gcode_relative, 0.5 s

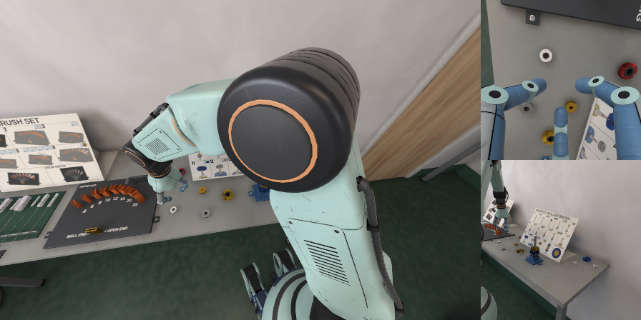R 404 312 116, 13 7 -99, 83 -56 7, 40, tips 0 -28 147, 24 14 147, -24 14 147. Base. Camera 50 183 634, 60 -22 -77, -35 -94 0

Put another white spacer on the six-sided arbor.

G91 G1 X-7.8 Y27.8 Z-65.3 A-4.3 B6.5 C1.1 S40.0
